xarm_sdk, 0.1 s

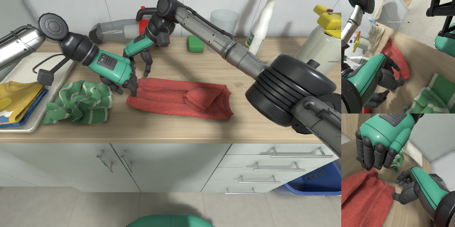R 583 109 931, 0 4 -100, 1 100 4, 28, tips 15 25 124, 21 68 125, 4 69 125, -12 70 122, -27 71 109. L 482 135 937, 24 -6 -97, 24 97 0, 14, tips 15 -26 124, 15 -68 126, 6 -43 74, -10 -40 66, -21 -39 59. Base. Head 0 46. Camera 131 0 1294, 61 0 -80, 0 -100 0
right.set_servo_cartesian([583.2, 109.1, 930.5, 177.8, 0.2, 179.4])
right.set_gripper_position(251)
right.move_thumb(14.8, 25.3, 124.1)
right.move_index(20.7, 68.4, 125.0)
right.move_middle(3.7, 68.9, 125.0)
right.move_ring(-12.5, 69.5, 121.6)
right.move_little(-27.4, 71.2, 109.1)
left.set_servo_cartesian([482.3, 135.4, 936.9, -179.8, 14.2, 165.9])
left.set_gripper_position(125)
left.move_thumb(15.0, -26.3, 124.4)
left.move_index(14.8, -67.8, 125.6)
left.move_middle(6.2, -43.1, 73.9)
left.move_ring(-9.8, -40.3, 66.2)
left.move_little(-21.2, -39.2, 59.5)
base.move(0.0, 0.0, 0.0)
head.move(0.1, 45.9)

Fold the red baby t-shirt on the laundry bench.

right.set_servo_cartesian([583.3, 109.3, 930.6, 177.8, 0.2, 179.4])
right.move_thumb(14.7, 25.4, 124.2)
right.move_index(20.7, 68.3, 125.0)
right.move_middle(3.8, 69.0, 125.0)
right.move_ring(-12.5, 69.6, 121.5)
right.move_little(-27.9, 71.9, 109.1)
left.set_servo_cartesian([483.0, 128.2, 931.9, -179.9, 14.7, 162.6])
left.set_gripper_position(124)
left.move_thumb(14.8, -25.5, 124.4)
left.move_index(14.4, -67.9, 125.5)
left.move_middle(6.1, -43.2, 74.1)
left.move_ring(-9.8, -40.4, 66.3)
left.move_little(-21.1, -39.6, 59.1)
